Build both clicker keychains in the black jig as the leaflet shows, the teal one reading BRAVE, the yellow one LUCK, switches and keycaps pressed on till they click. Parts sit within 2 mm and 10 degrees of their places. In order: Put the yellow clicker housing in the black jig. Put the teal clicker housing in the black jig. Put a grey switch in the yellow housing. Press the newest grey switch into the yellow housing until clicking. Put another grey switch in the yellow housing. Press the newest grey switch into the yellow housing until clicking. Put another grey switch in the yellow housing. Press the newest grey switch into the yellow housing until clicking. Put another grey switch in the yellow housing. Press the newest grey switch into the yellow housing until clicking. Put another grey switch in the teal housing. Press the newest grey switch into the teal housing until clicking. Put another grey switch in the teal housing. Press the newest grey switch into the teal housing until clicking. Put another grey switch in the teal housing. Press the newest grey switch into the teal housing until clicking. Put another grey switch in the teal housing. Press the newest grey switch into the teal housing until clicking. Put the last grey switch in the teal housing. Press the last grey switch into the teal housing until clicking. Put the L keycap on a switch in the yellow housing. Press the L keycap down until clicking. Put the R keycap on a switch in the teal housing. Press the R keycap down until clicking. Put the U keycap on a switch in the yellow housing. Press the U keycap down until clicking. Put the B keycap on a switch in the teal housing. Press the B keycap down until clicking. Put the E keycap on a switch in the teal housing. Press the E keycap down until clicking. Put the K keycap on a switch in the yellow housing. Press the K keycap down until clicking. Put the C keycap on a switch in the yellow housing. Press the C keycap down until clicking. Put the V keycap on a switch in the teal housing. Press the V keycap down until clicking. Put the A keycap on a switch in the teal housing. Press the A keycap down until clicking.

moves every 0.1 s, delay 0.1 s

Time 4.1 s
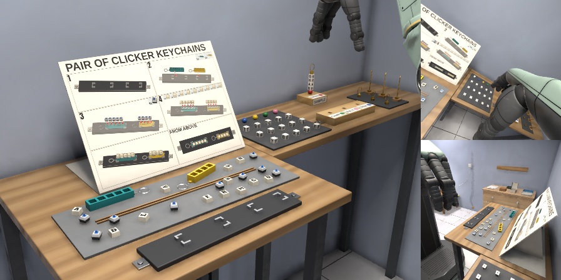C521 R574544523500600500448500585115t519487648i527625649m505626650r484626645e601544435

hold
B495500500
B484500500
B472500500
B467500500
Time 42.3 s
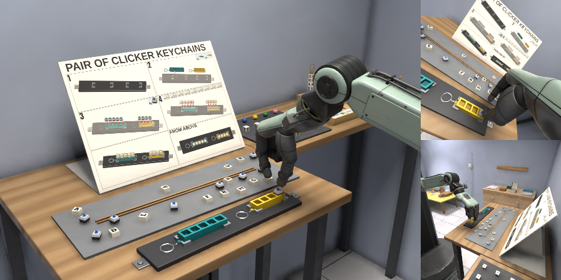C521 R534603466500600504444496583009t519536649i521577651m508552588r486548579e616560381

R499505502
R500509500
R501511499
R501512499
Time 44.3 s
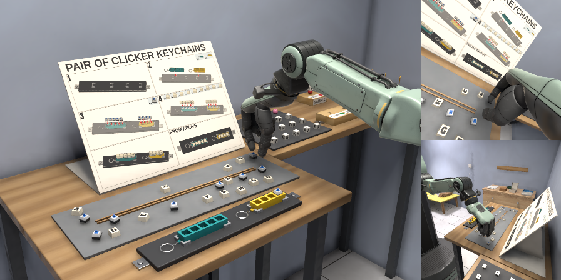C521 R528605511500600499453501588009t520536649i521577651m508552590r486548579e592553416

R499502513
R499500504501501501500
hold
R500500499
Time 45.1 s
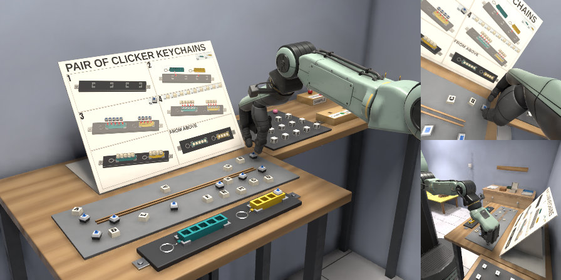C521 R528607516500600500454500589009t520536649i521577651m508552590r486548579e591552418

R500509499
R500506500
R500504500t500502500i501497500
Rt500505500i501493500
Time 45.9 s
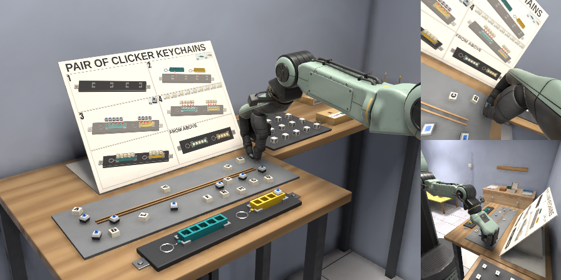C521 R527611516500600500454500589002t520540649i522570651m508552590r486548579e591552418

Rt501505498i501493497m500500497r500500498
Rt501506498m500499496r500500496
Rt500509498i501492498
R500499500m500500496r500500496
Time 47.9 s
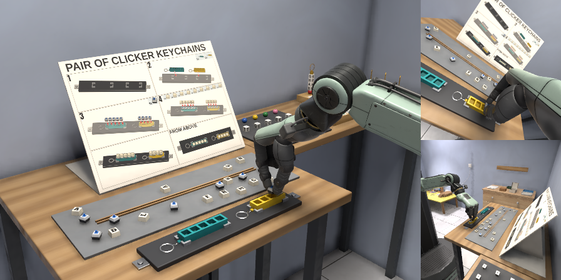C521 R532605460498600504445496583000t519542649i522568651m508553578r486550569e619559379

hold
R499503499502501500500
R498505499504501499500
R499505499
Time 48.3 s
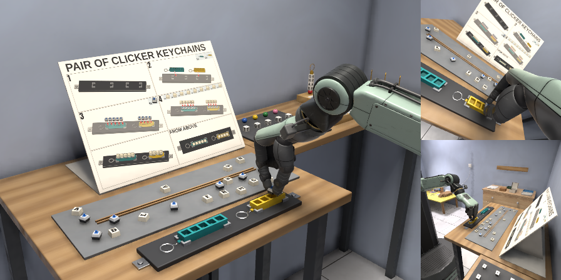C521 R532606459498600505445495584000t519542649i522568651m508553578r486550569e619559379

R500505499501500500500
hold
R500502500t502506499i501494498
Rt500502500i500498500
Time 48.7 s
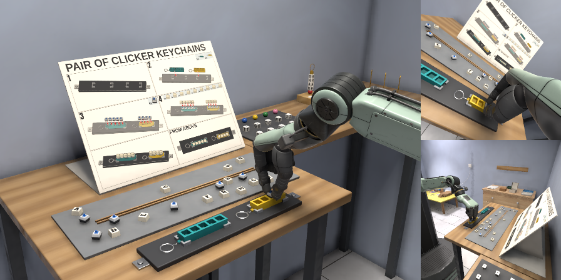C521 R532607459499600507445493584000t519542649i522568651m508553578r486550569e620559378

Rt499500500i500501500
Rt500499500
Ri500501500
Rt500499500i500501500
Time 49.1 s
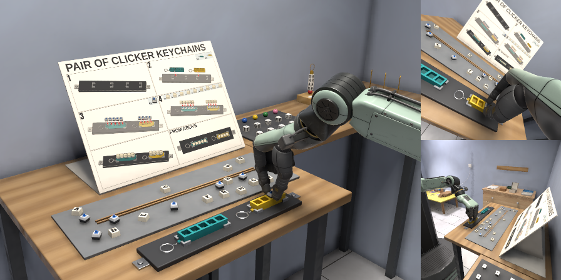C521 R532608459499600507445493584001t519541649i521569651m508553578r486550569e620559378

Rt500497500i499503500
Rt500492499i499508499m500500502r500499503
Rt500491499m500498505r500499506
Rt500495499m500499509r500499507
Rt501500500i500501500r500499506
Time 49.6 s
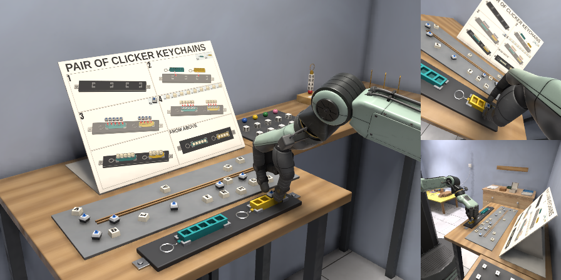C521 R532608459499600507445493584012t519533648i521576650m508552582r486549574e620559378

Rt501503501m500502504r500499504
R500499500t500503501m500501502
R500494501m499500502r500500502
R499488502r500500501
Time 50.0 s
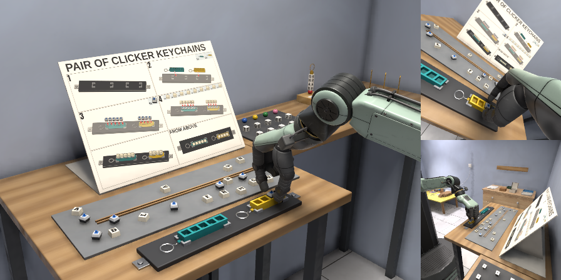C521 R532607459499600507445493584011t520535649i521577650m508553588r487548579e620559379

R497488506m500500501
R495491510
R495495511
R495499509
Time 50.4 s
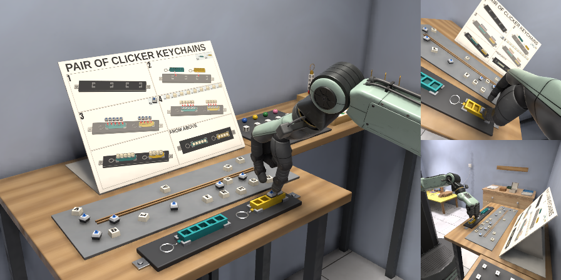C521 R531603462498600507445493583010t519535649i521577650m508552589r487548580e618560380

R498504504
R500506501
R500509500
R500510500
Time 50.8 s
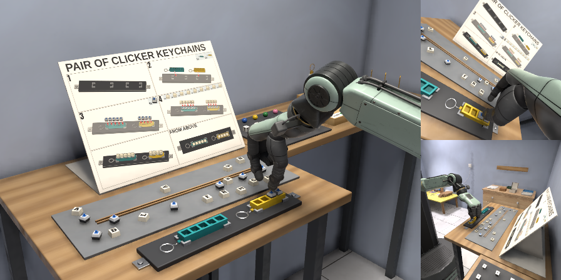C521 R530605464499600507445493584010t519535649i521577650m508552589r487548580e616560382

R500510500
Rt502501500
hold
hold
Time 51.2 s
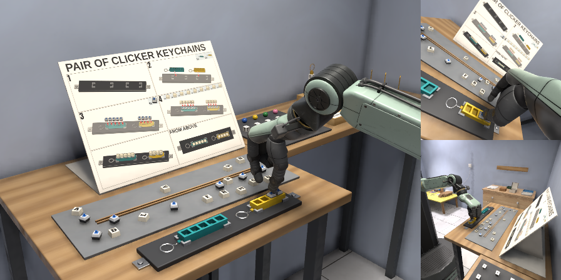C521 R530605464498600507445493583010t518535649i521577650m508552589r487548580e615560382

R500500500
R500493501500501500500
R500493507501508501500t502500500
R501496514500516500500t500500499
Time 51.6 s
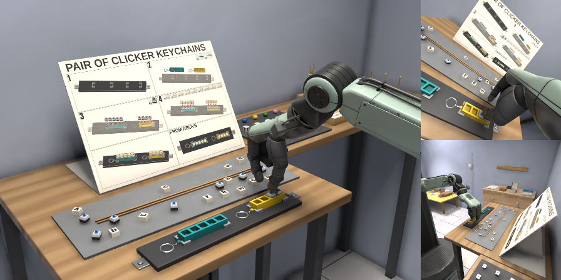C521 R530604464499600506446494584009t520536649i521577650m508552589r487548580e615560382

R501499521499525500500t499500500
R501499528498532500500
R501500533498537500500
R501501536498541500500
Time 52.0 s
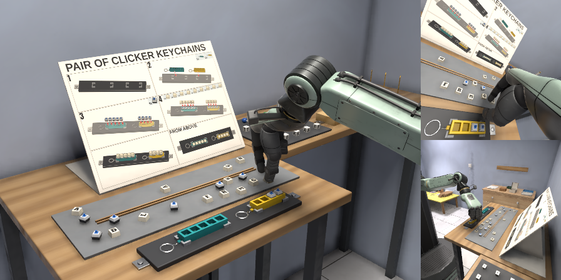C521 R530603475500600504486496599009t519536649i521577650m508552589r487548580e603559392

R502502537498543500500
R503504536498541500500
R502505532499537500500
R502505524500528500500
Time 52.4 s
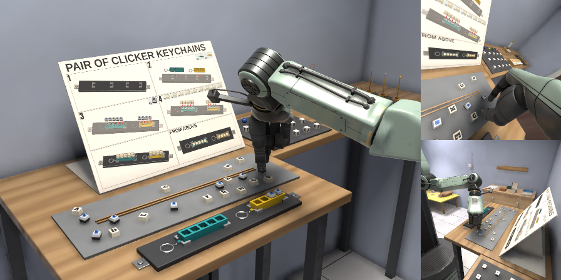C521 R531604488500600501540499592009t519536649i521577650m508552589r487548580e589555404

R502504515500518500500
R501501506
hold
R500500500500500500500
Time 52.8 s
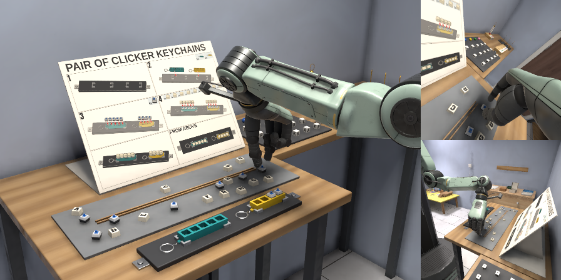C521 R531606496500600500565500576009t519536649i521577650m508552589r487548580e580550413

hold
hold
R500505500
R500510499
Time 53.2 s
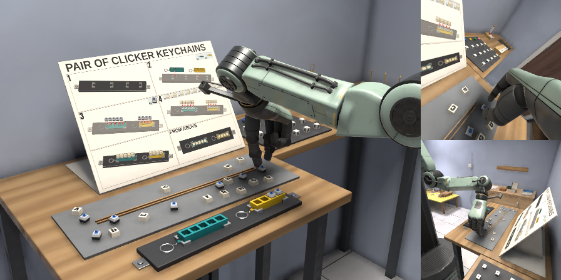C521 R531606496500600500565500576009t519536649i521577650m508552589r487548580e579550413

R500511499
R500509500
R500506500
R500504500t500502500i500497500
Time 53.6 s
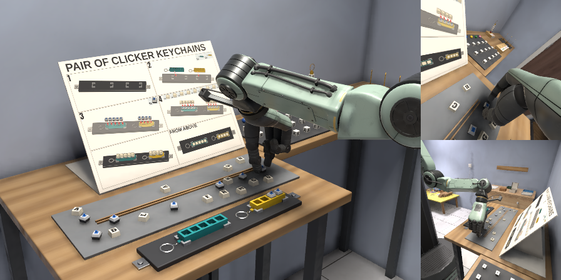C521 R531611496500600500565500576009t519536649i521577650m508552589r487548580e579550413

Rt500505500i500494500
Rt500505500i501494500
Rt500505500i501494500
Rt500505500i501494500
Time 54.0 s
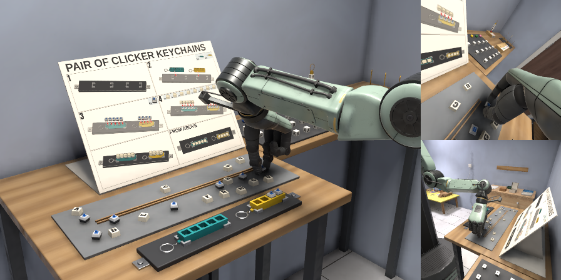C521 R531612496500600500565500576002t519540649i521571651m508552589r487548580e579550413

Rt500503499i500496499
Rt501506498i501493497m500500497r500500497
Rm500500496r500500496
Rt501508498i501492498
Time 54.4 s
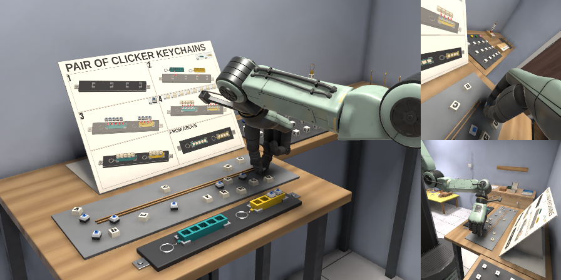C521 R531611496500600500565500576000t519541649i521569651m508552589r487548579e579550413

R500499500m500500496r500500497
R500497499500499500500m500500496r500500497
R499493492500492500500m500500496r500500497
R498488484500485500500m500500496r500501497
